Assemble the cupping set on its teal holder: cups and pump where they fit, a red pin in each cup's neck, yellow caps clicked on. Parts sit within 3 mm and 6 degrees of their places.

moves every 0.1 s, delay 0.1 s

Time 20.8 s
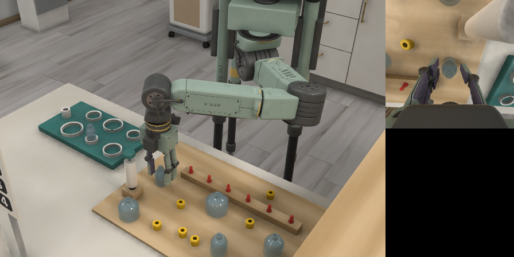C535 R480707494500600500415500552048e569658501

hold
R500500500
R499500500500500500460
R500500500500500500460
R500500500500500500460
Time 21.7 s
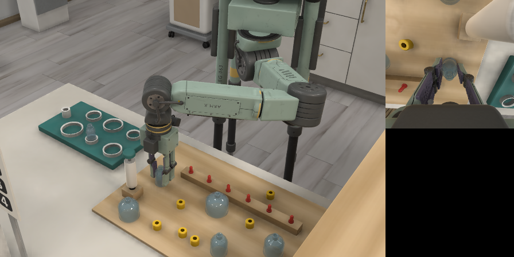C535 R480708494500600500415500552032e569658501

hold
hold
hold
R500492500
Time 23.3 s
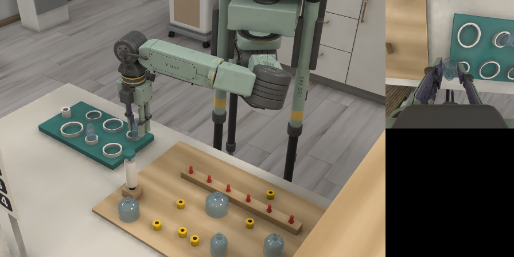C535 R461697534500600500415501552031e546647502

R489507522
R494509512
R497508505
R500505501
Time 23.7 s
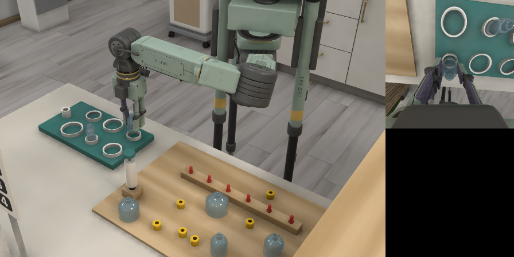C535 R457699542500600500415500552031e538646503

hold
hold
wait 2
R500503500
R500507500
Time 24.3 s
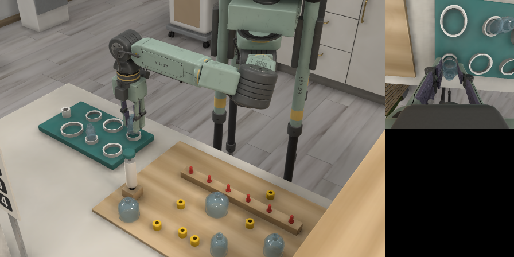C535 R457700542500600500415500552031e538647503

R500510500
R500509500
R500508500
R500507500
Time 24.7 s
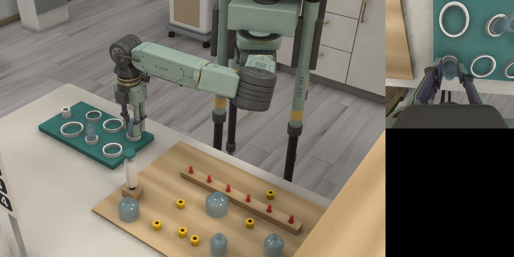C535 R457703542500600500415500552031e538648502

hold
hold
hold
R500501500500500500516
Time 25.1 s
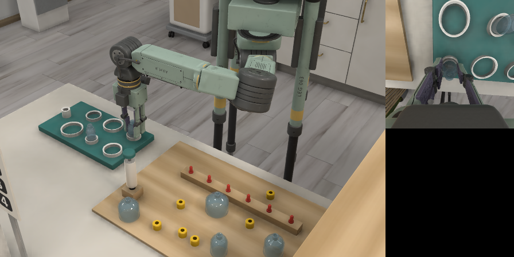C535 R457705542500600500415500552031e538649502

hold
hold
hold
hold
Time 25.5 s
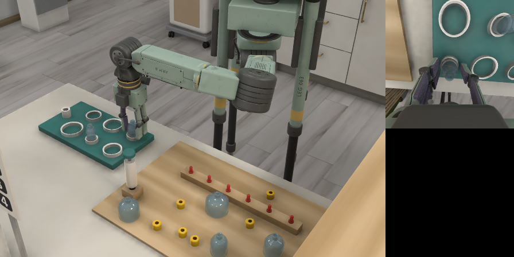C535 R457705542500600500415500552048e538649502

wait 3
R500492500
R500482500
R501469499
R503463496500500500505
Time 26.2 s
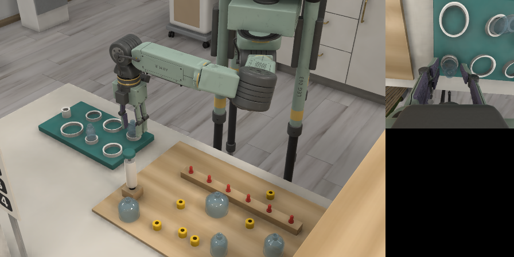C535 R457702542500600500415500552048e538648502

R513465483
R524474470500500500512
R532484460
R534494459500500500508
